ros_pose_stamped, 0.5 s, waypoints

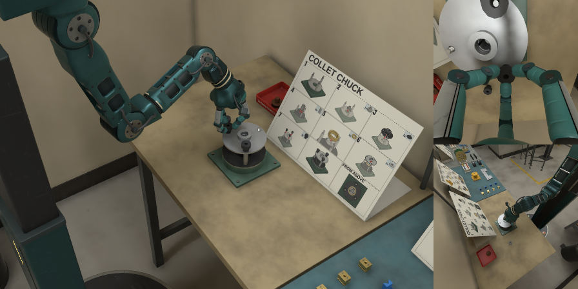R 479 -10 967, 0 0 -100, -76 65 0, 20, tips 0 -19 152, 16 10 152, -15 9 151. Base. Camera -266 -998 2101, 41 58 -70, 81 -59 -1
pose: {position: {x: 0.4794, y: -0.0095, z: 0.9671}, orientation: {x: -0.419, y: 0.908, z: -0.002, w: 0.002}}
gripper: {position: 0.0202}
thumb: {thumb_x: 0.0000, thumb_y: -0.0187, thumb_z: 0.1516}
index: {index_x: 0.0165, index_y: 0.0095, index_z: 0.1519}
middle: {middle_x: -0.0152, middle_y: 0.0088, middle_z: 0.1511}
base: {forward: 0.0000, left: 0.0000, turn_left: 0.000}

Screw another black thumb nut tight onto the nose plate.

pose: {position: {x: 0.4791, y: -0.0099, z: 0.9678}, orientation: {x: -0.285, y: 0.959, z: -0.003, w: 0.003}}
gripper: {position: 0.0050}
thumb: {thumb_x: 0.0000, thumb_y: 0.0063, thumb_z: 0.1366}
index: {index_x: -0.0154, index_y: -0.0094, index_z: 0.1279}
middle: {middle_x: 0.0138, middle_y: -0.0082, middle_z: 0.1291}
base: {forward: -0.0001, left: 0.0000, turn_left: 0.000}
